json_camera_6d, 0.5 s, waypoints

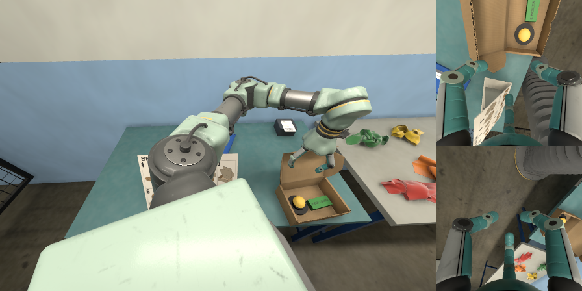R 395 378 60, 0 67 74, -1 -74 67, 44, tips 0 -30 147, 26 15 147, -26 15 147. L 316 59 534, 2 65 76, 71 52 -47, 83, tips 0 49 147, 43 -25 147, -43 -25 146. Base. Head 69 48. Camera 742, 0 -67 -74
{"right": {"position": [0.395, 0.378, 0.060], "rotation": [-1.000, 0.010, -0.008, -0.013, -0.743, 0.669], "gripper": 0.044, "thumb": [0.000, -0.030, 0.147], "index": [0.026, 0.015, 0.147], "middle": [-0.026, 0.015, 0.147]}, "left": {"position": [0.316, 0.059, 0.534], "rotation": [0.700, -0.548, 0.457, 0.714, 0.521, -0.468], "gripper": 0.083, "thumb": [0.000, 0.049, 0.147], "index": [0.043, -0.025, 0.147], "middle": [-0.043, -0.025, 0.146]}, "base": [0.000, 0.000, 0.000], "head": [1.209, 0.838]}

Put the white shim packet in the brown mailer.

{"right": {"position": [0.395, 0.377, 0.061], "rotation": [-1.000, 0.011, -0.007, -0.013, -0.743, 0.669], "gripper": 0.045, "thumb": [0.000, -0.031, 0.147], "index": [0.026, 0.015, 0.147], "middle": [-0.026, 0.015, 0.147]}, "left": {"position": [0.215, -0.046, 0.617], "rotation": [0.119, -0.764, 0.634, 0.993, 0.079, -0.092], "gripper": 0.083, "thumb": [0.000, 0.050, 0.146], "index": [0.043, -0.025, 0.147], "middle": [-0.043, -0.025, 0.146]}, "base": [0.000, 0.000, 0.000], "head": [1.209, 0.838]}
